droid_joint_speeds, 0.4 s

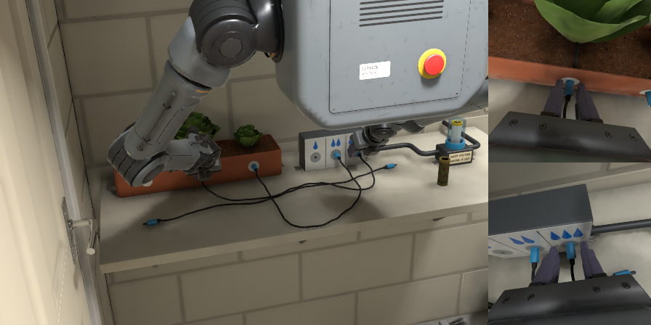R joints 34 39 -67 78 -3 -36 -108, 625 -246 56, 72 3 -69, 5 -100 0, 38. L joints 24 33 -52 78 0 -36 -123, 625 238 56, 75 -3 -67, -4 -100 0, 24. Torso joints 770. Base. Camera -894 410 785, 89 -18 -42, -22 -97 -5

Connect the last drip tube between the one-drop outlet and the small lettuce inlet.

[-0.03, 0.11, 0.04, 0.27, -0.03, -0.20, 0.07, 0.60, -0.09, 0.11, 0.03, 0.34, 0.08, -0.30, 0.06, 0.59, 0.000, 0.000, 0.000, 0.000]
